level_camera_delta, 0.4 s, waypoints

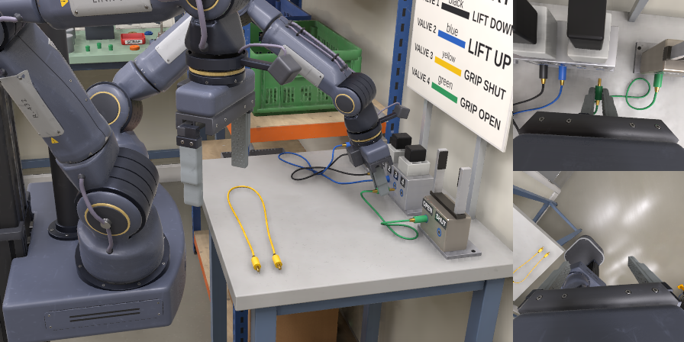R -42 334 727, 0 100 0, -41 0 -91, 110. L 271 605 1265, 34 94 7, 21 0 -98, 13. Base. Camera 663, 0 41 91, 100 -1 0

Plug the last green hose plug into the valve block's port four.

R500500500 L506510502500499500488 B500500500
